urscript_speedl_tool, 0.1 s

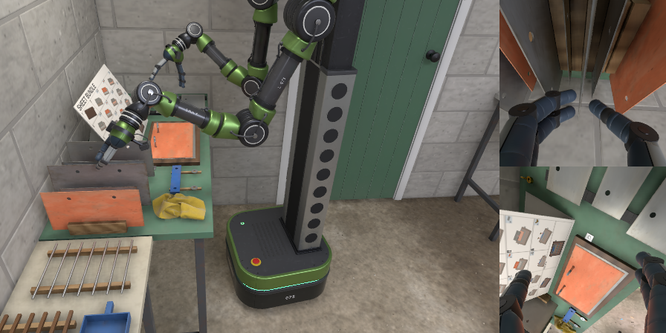R -331 594 1531, -24 92 -31, 75 38 54, 126, tips 0 -75 145, 12 74 146, -12 74 147. L -406 603 894, -61 79 -9, 11 -3 -99, 16, tips 0 17 145, 12 -16 146, -12 -16 146. Base. Camera 1583, 3 56 83, 100 -5 0

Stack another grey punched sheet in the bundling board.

speedl(in_tool([0.000, 0.000, 0.000, 0.00, 0.00, 0.00]), a=5) # right
rq_move(0) # right
set_thumb([0.000, 0.000, 0.000]) # right
set_index([0.000, 0.000, 0.000]) # right
set_middle([0.000, 0.000, 0.000]) # right
speedl(in_tool([0.013, -0.001, 0.064, 0.00, 0.00, 0.00]), a=5) # left
rq_move(239) # left
set_thumb([0.000, 0.000, 0.000]) # left
set_index([0.000, 0.000, 0.000]) # left
set_middle([0.000, 0.000, 0.000]) # left
set_base([0.000, 0.000, 0.00])
